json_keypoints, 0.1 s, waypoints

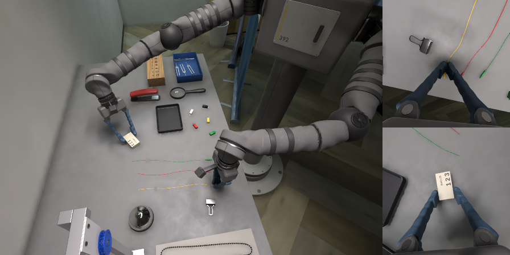R 671 -430 22, 10 44 -89, 97 -23 0, 38. L 633 -2 15, 6 -5 -100, -61 -79 0, 0. Camera 950 106 756, -50 -36 -78, -58 82 0
{"right": {"points": [658.8, -483.4, 128.4, 642.9, -423.4, 21.7, 699.8, -436.7, 21.7]}, "left": {"points": [625.0, 3.8, 134.3, 626.5, -9.9, 14.7, 638.8, 5.9, 14.7]}}

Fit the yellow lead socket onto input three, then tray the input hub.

{"right": {"points": [655.6, -479.7, 151.0, 657.9, -424.9, 43.8, 677.4, -429.4, 43.8]}, "left": {"points": [628.7, 1.0, 134.8, 629.7, -12.2, 15.1, 642.0, 3.5, 15.2]}}
